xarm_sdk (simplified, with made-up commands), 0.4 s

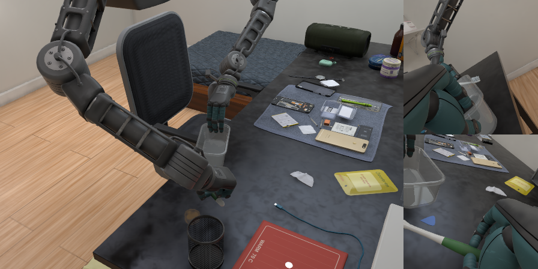R 417 -417 800, -23 17 -96, 58 82 1, 3, tips 18 34 106, 19 58 108, 6 45 64, -11 43 57. L 307 -168 834, 5 -36 -93, -11 93 -36, 0, tips 16 -39 124, 20 -54 125, 4 -51 125, -12 -50 122. Base. Camera 725 -1093 1467, -37 75 -54, 90 43 -2
right.set_servo_cartesian([417.2, -417.3, 799.5, 179.6, -16.7, 145.0])
right.set_gripper_position(24)
right.move_thumb(17.9, 33.6, 106.3)
right.move_index(18.6, 57.6, 107.9)
right.move_middle(6.3, 44.9, 63.8)
right.move_ring(-10.6, 42.8, 56.6)
left.set_servo_cartesian([306.8, -168.5, 834.4, -158.6, 0.6, -173.2])
left.set_gripper_position(0)
left.move_thumb(15.6, -38.9, 124.0)
left.move_index(20.3, -53.7, 125.2)
left.move_middle(4.5, -50.7, 125.5)
left.move_ring(-12.2, -50.4, 121.8)
base.move(0.0, 0.0, 0.0)

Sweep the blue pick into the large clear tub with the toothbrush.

right.set_servo_cartesian([413.6, -408.0, 823.1, 177.5, -5.8, 145.9])
right.set_gripper_position(0)
right.move_thumb(17.7, 35.6, 104.4)
right.move_index(19.4, 53.1, 105.6)
right.move_middle(6.4, 44.7, 63.3)
right.move_ring(-10.5, 42.8, 56.7)
left.set_servo_cartesian([202.9, -163.6, 833.2, -157.8, 0.4, -168.6])
left.move_thumb(14.9, -54.9, 118.0)
left.move_index(20.0, -45.2, 122.0)
left.move_middle(4.1, -46.9, 123.0)
left.move_ring(-11.9, -48.4, 120.9)
base.move(-0.1, 0.0, 0.0)
